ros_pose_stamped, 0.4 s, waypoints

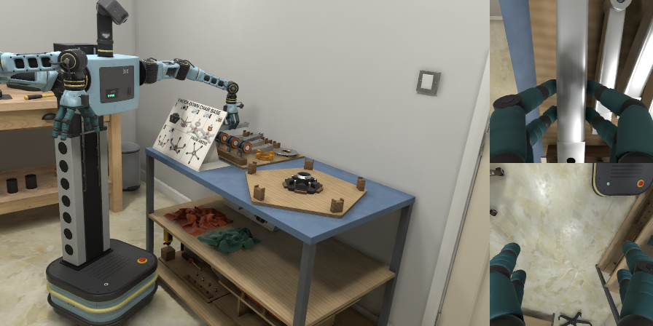R 323 -400 1045, 0 0 -100, 0 100 0, 112, tips 19 -66 131, 19 66 131, -19 66 131, -19 -66 131. L 259 724 856, 1 1 -100, 93 -37 1, 24, tips 19 20 130, 19 -20 131, -19 -21 131, -19 21 131. Base. Camera 1371 -1306 1398, -42 85 -31, 88 46 7
right_pose: {position: {x: 0.3233, y: -0.3997, z: 1.0448}, orientation: {x: 0.000, y: -1.000, z: 0.001, w: 0.001}}
right_gripper: {position: 0.1117}
right_thumb: {thumb_x: 0.0186, thumb_y: -0.0659, thumb_z: 0.1312}
right_index: {index_x: 0.0186, index_y: 0.0657, index_z: 0.1312}
right_middle: {middle_x: -0.0186, middle_y: 0.0657, middle_z: 0.1312}
right_ring: {ring_x: -0.0186, ring_y: -0.0657, ring_z: 0.1312}
left_pose: {position: {x: 0.2586, y: 0.7244, z: 0.8556}, orientation: {x: 0.828, y: 0.560, z: 0.006, w: 0.001}}
left_gripper: {position: 0.0239}
left_thumb: {thumb_x: 0.0186, thumb_y: 0.0200, thumb_z: 0.1305}
left_index: {index_x: 0.0186, index_y: -0.0201, index_z: 0.1309}
left_middle: {middle_x: -0.0186, middle_y: -0.0209, middle_z: 0.1315}
left_ring: {ring_x: -0.0186, ring_y: 0.0211, ring_z: 0.1306}
base: {forward: 0.0000, left: 0.0000, turn_left: 0.000}

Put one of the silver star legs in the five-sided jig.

right_pose: {position: {x: 0.3231, y: -0.3997, z: 1.0448}, orientation: {x: 0.000, y: -1.000, z: 0.000, w: 0.000}}
left_pose: {position: {x: 0.2589, y: 0.7244, z: 0.8676}, orientation: {x: 0.829, y: 0.560, z: 0.006, w: 0.001}}
left_gripper: {position: 0.0092}
left_thumb: {thumb_x: 0.0186, thumb_y: -0.0032, thumb_z: 0.1202}
left_index: {index_x: 0.0186, index_y: 0.0104, index_z: 0.1152}
left_middle: {middle_x: -0.0186, middle_y: 0.0138, middle_z: 0.1135}
left_ring: {ring_x: -0.0186, ring_y: -0.0111, ring_z: 0.1149}
base: {forward: 0.0000, left: -0.0001, turn_left: 0.000}
